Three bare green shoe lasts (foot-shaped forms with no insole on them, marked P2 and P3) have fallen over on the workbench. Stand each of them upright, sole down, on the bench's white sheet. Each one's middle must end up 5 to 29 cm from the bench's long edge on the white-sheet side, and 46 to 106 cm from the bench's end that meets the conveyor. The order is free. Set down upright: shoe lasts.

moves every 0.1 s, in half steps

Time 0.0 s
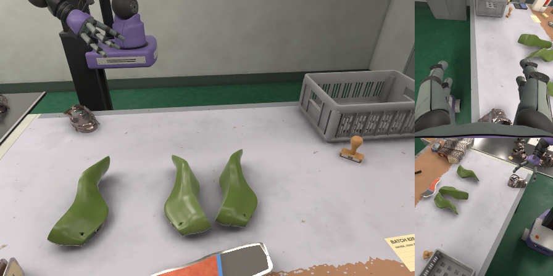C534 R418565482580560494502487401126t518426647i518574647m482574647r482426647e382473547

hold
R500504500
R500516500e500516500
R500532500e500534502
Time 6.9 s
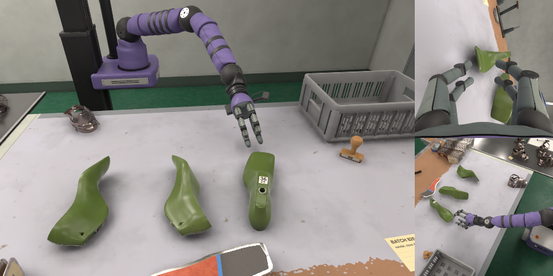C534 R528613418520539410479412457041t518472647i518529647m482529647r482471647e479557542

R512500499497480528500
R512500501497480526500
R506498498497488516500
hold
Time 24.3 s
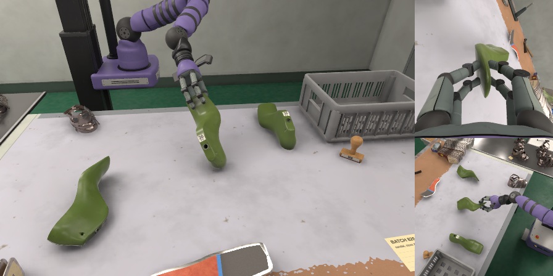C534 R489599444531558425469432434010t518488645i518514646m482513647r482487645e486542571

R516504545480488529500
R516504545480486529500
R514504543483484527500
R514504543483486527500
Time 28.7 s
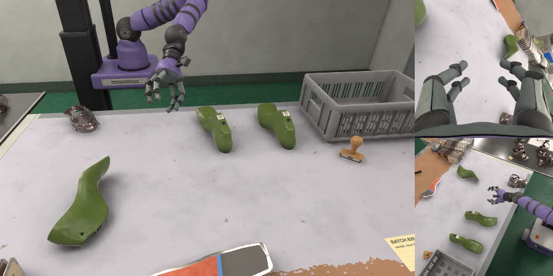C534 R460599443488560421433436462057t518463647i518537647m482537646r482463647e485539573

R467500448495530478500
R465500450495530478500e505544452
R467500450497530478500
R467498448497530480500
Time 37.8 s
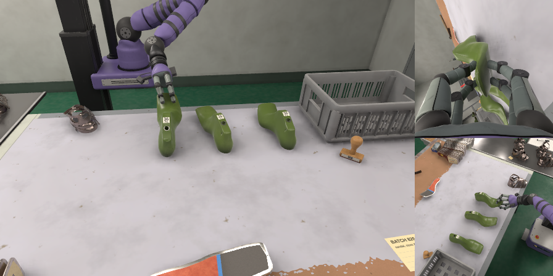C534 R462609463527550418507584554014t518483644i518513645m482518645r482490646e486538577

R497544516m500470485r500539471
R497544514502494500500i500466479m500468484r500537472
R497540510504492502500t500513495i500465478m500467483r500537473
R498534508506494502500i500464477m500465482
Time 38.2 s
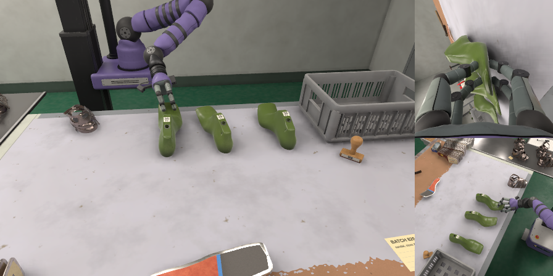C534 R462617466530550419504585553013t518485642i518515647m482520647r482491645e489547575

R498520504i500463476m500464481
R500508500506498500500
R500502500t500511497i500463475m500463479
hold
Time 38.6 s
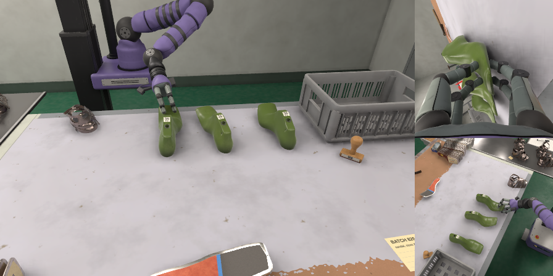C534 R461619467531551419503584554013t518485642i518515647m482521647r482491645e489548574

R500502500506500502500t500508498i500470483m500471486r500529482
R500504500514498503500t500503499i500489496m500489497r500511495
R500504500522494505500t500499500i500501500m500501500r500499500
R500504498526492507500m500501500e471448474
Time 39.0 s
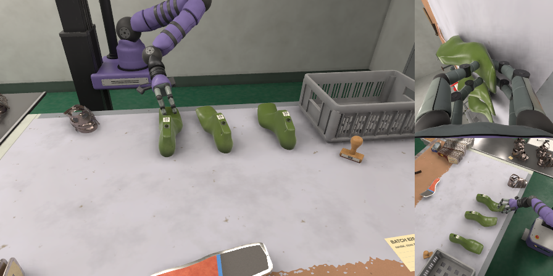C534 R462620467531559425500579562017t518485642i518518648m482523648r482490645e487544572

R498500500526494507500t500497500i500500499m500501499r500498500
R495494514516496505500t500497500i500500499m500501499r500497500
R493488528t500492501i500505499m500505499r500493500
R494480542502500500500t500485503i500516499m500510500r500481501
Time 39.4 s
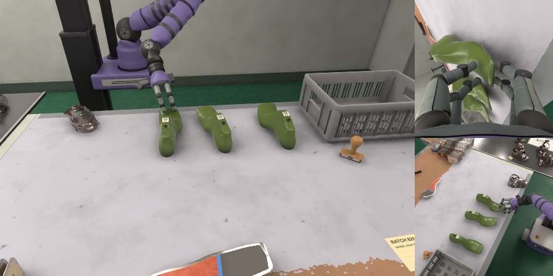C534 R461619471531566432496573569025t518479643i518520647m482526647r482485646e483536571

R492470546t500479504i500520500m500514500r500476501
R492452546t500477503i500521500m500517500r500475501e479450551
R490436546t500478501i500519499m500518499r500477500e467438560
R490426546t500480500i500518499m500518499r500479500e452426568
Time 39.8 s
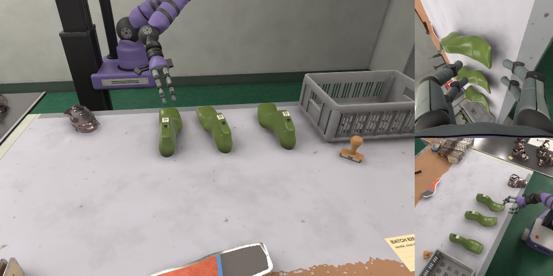C534 R459607482531566432496572569077t518451647i518545647m482545647r482456647e478524583

R492420546t500483500i500519500m500518500r500480500e438420577
R492416546t500483500i500519500m500519500r500481500e426422582
R492422544t500484500i500519500m500519500r500482499e422434580
R495452526t500490500i500515499m500515499r500485499e449464549
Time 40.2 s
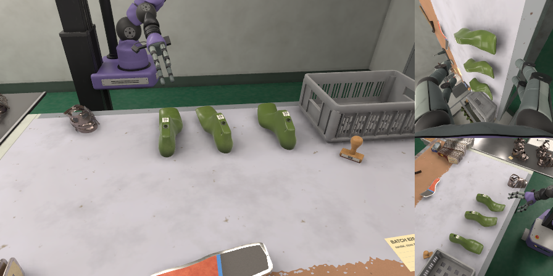C534 R457590491531566432496572569123t518429647i518568647m482568647r482433647e463508600

R498484508t500495500m500509500e483490515
Rt500498500i500503500
hold
hold
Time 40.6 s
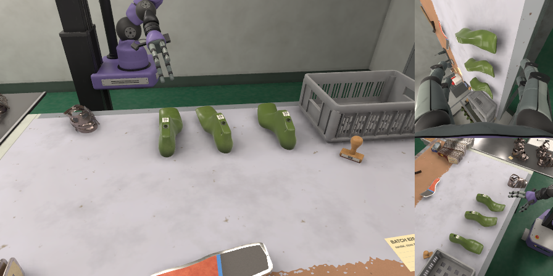C534 R457590491531567432496572569126t518426647i518574646m482574647r482426646e461506602

hold
hold
hold
hold
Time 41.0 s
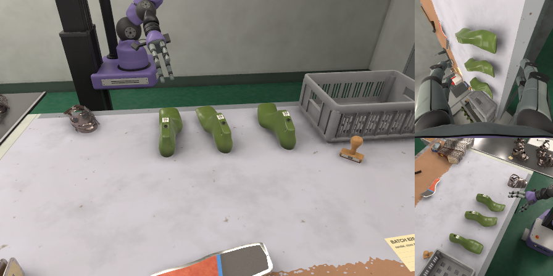C534 R457590491531567432496572569126t518426647i518574647m482574647r482426646e461506602

hold
hold
hold
hold
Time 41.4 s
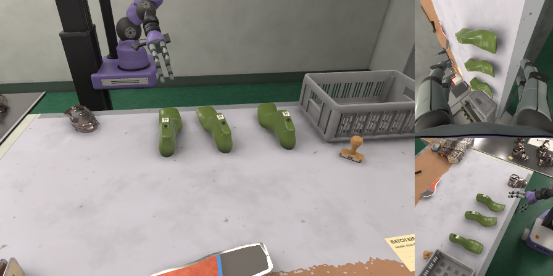C534 R457590491531567432496572569126t518426647i518574647m482574647r482426646e461506602

done
